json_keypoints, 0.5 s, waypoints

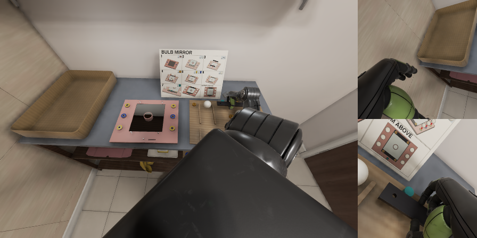R 223 -644 34, 1 -1 -100, 69 -73 1, 16, tips 17 25 106, 17 68 107, 6 45 63, -10 43 56, -22 42 51. L 441 272 451, 0 0 -100, -100 0 0, 96, tips 15 12 123, 21 -106 124, 4 -106 125, -13 -107 122, -28 -104 102. Base. Head -44 55. Camera 72 -51 619, 41 -40 -82, -69 -72 0
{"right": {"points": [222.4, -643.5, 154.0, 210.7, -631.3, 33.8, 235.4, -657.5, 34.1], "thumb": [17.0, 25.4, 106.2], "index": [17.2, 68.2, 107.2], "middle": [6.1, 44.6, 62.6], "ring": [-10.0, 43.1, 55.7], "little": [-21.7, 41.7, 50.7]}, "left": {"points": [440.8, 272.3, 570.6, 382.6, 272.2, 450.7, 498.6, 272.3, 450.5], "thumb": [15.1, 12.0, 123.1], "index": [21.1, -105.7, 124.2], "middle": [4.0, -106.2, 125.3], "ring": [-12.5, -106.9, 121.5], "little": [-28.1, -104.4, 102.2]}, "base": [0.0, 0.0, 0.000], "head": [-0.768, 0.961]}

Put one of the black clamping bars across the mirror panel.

{"right": {"points": [365.1, -519.2, 188.6, 356.2, -515.4, 68.6, 370.5, -530.2, 68.8], "thumb": [17.7, 34.3, 103.1], "index": [18.5, 59.5, 103.8], "middle": [6.1, 44.6, 62.5], "ring": [-10.1, 43.5, 55.4], "little": [-21.0, 40.9, 51.5]}, "left": {"points": [441.9, 272.9, 570.1, 383.7, 272.8, 450.2, 499.7, 272.9, 450.0]}, "head": [-0.765, 0.961]}
